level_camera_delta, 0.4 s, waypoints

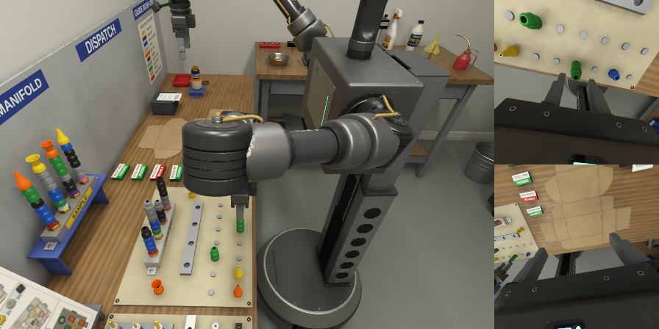R -215 331 1015, 0 100 0, -4 0 100, 110. L -7 630 531, 0 100 0, 1 0 100, 39. Base. Camera 726, 1 65 76, 100 -2 0

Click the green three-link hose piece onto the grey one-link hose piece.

R500500500 L500582499500500500500 B500500500
